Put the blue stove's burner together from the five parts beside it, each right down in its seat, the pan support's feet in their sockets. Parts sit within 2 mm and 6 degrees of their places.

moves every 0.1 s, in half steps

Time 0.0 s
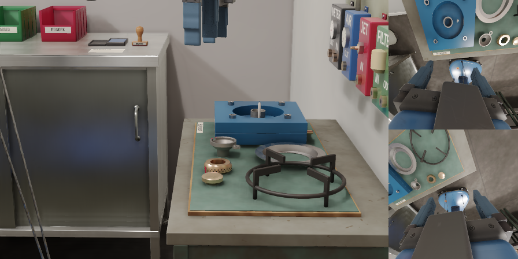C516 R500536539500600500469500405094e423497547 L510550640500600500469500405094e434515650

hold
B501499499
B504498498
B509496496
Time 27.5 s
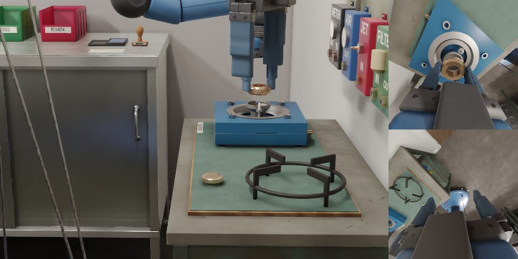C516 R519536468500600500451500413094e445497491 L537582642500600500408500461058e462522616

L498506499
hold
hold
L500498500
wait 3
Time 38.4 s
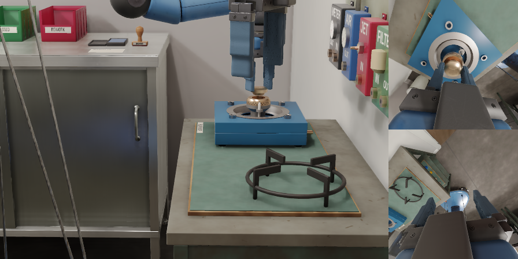C516 R519536468500600500451500413094e445497491 L537581642500600500411500454042e461522616

L500500500
L499504502
L499508502
L500514500
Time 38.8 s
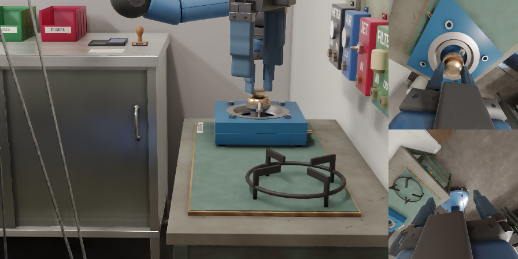C516 R519536468500600500451500413094e445497491 L537583642500600500411500454042e462522616

L500514500
L498512499
hold
hold
hold
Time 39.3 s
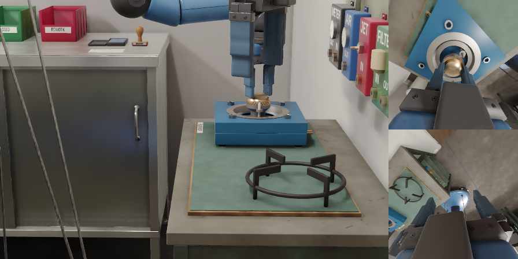C516 R519536468500600500451500413094e445497491 L537585642500600500411500454042e462522616

L500500500500500500512
hold
hold
hold
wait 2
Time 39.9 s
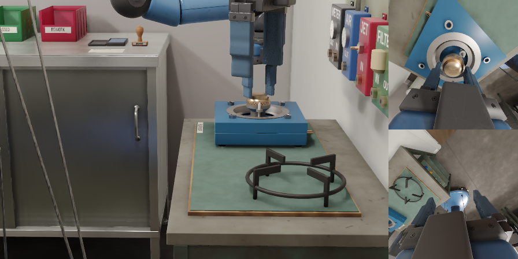C516 R519536468500600500451500413094e445497491 L537586642500600500411500454054e462522616

L498492499
L499476497
L502470484
L504474457
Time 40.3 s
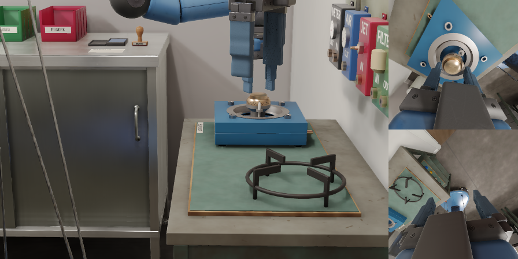C516 R519536468500600500451500413094e445497491 L537582640500600500411500454054e461522615

L507486431500498500487
L510500410
L510510400
L511512398
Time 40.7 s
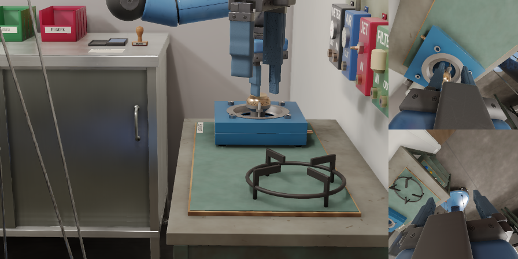C516 R519536468500600500451500413094e445497491 L539581622500600500411500454041e460523610

L510510400
L510510400
L510510400500498500500
L510510400
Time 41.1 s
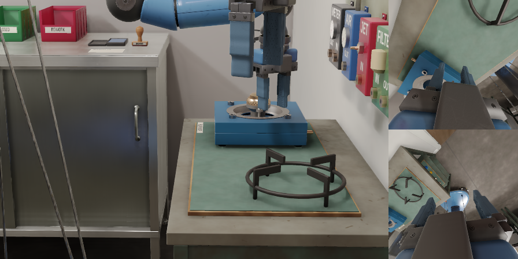C516 R519536468500600500451500413094e445497491 L541583599500600501412500453041e461523603

L510512400
L510512400
L510510400
L510510400498498499500
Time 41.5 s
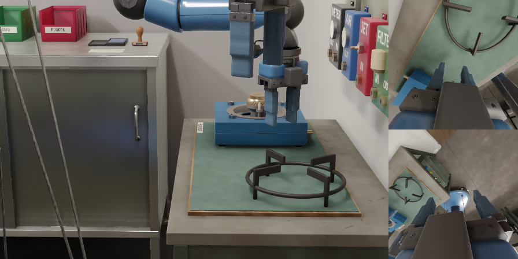C516 R519536468500600500451500413094e445497491 L543586576500600501412500453041e466520596

L510510400
L510510400
L510510406
L509510414
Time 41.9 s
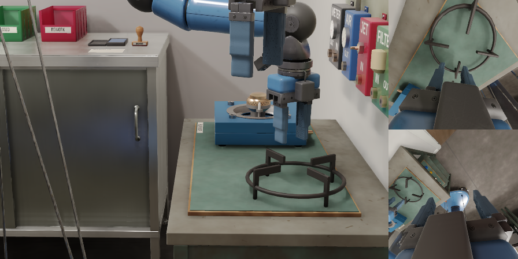C516 R519536468500600500451500413094e445497491 L546589554500600500412500452041e474515586

L505510436
L502512469
L501510492
L499504502
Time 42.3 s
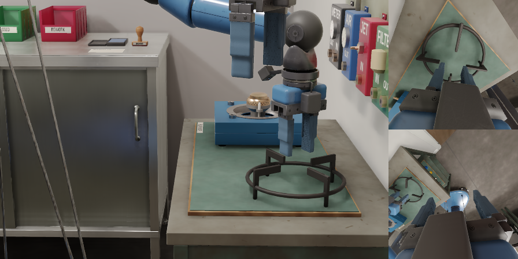C516 R519536468500600500451500413094e445497491 L546591545500600500412500452041e478511581

hold
L499500502
hold
hold
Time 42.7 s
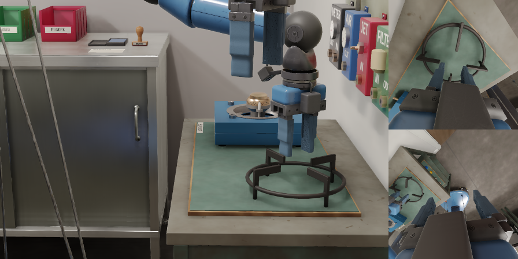C516 R519536468500600500451500413094e445497491 L546592546500600500412500452041e478511581

L500510500500498500500
L498522499
L497528501
L500528500
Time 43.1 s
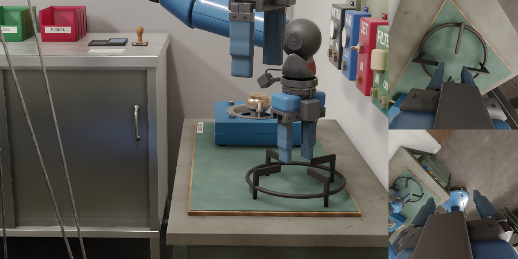C516 R519536468500600500451500413094e445497491 L546596545500600500413500451041e479510580

L502522501
L500516500500500500529
L500508500
L500502500
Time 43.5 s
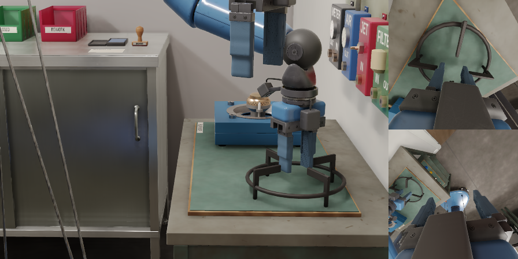C516 R519536468500600500451500413094e445497491 L546600545500600500413500451041e482508579

hold
L500500500
hold
L500500500
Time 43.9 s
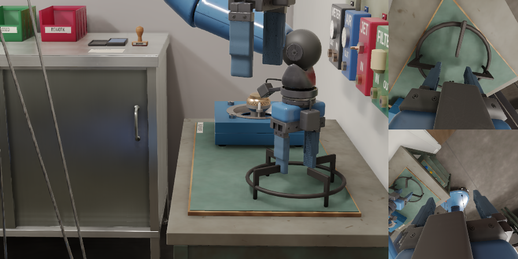C516 R519536468500600500451500413094e445497491 L546600545500600500413500451057e482508579

hold
hold
hold
hold
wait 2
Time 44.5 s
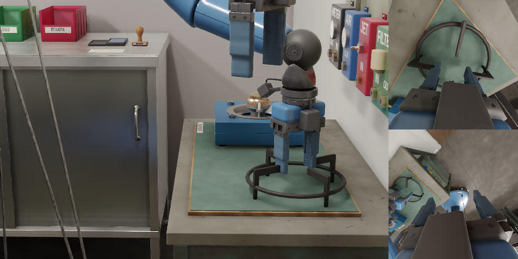C516 R519536468500600500451500413094e445497491 L546600545500600500413500451057e482508579

L500486500
L501470504
L499454527500498500500
L493452557500496500500
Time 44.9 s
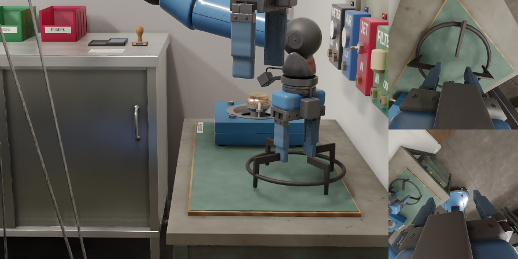C516 R519537468500600500451500413094e445497491 L546594550500600500413500450057e478512582

L488458583498494499500
L488464600500492500500
L488468606500492500500
L491468605500492500500
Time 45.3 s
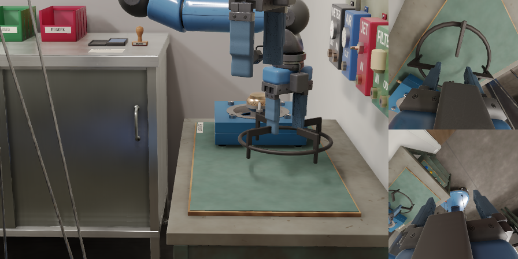C516 R519536469500600500451500413094e445497491 L544586572500600499416499446057e468519593

L490468607500490500500
L489468604501490498500
L488468606503492499500
L488466606502492501500
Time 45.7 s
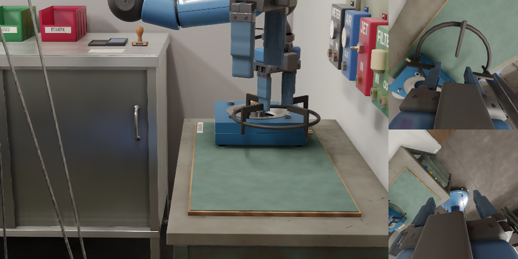C516 R519536468500600500451500413094e445497491 L541580595500600500420500440057e462522602

L490466607500492500500
L490468607500492500500
L490468607500490500500
L490468607500490500500
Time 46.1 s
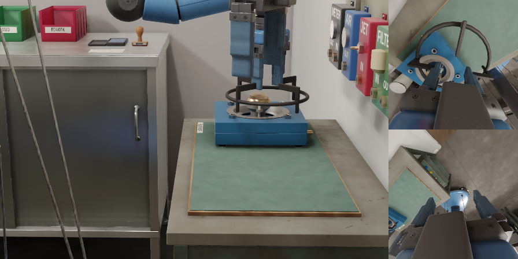C516 R519536468500600500451500413094e445497491 L539574619500600499424499435057e460523608

L488468606503492499500
L490472600503492499500
L493490580
L495512556500496500500
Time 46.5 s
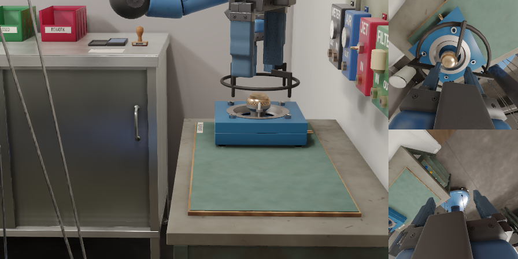C516 R519536469500600500451500413094e445497491 L537571639500600499427499431057e461522614

L498530531
L500536513502498501500
L499528502
L498516499
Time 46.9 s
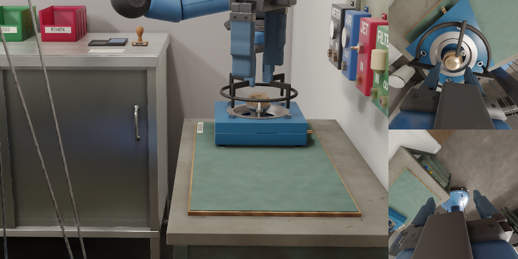C516 R519536468500600500451500413094e445497491 L537579642500600500428500430057e461522616

L498506499
hold
hold
hold
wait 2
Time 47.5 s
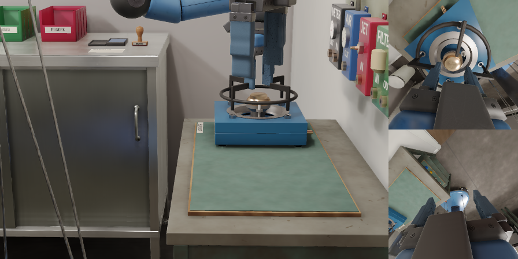C516 R519536468500600500451500413094e445497491 L537580642500600500428500430057e461522615

hold
L500500500
L499504502
L499510502
L499514502
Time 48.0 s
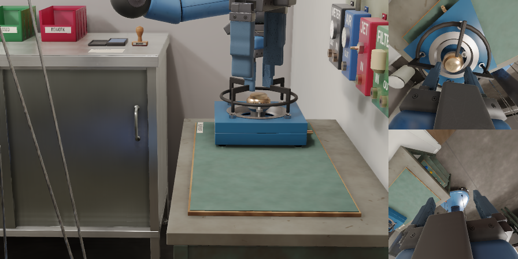C516 R519536468500600500451500413094e445497491 L537582642500600500428500430057e462522616

L498514499
L498510499
L498504499
hold
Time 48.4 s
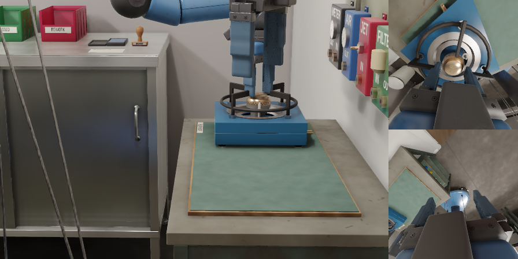C516 R519536468500600500451500413094e445497491 L537584642500600500428500430057e462522616

hold
hold
hold
hold
L498498499
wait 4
L498498499500500500490
L498498499500500500490
L498498499500500500490
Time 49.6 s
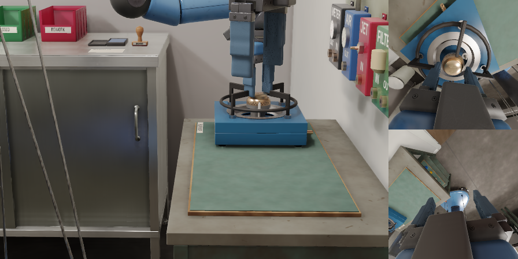C516 R519536468500600500451500413094e445497491 L537584642500600500428500430057e461522616

hold
hold
L500498500500500500503
L500490500
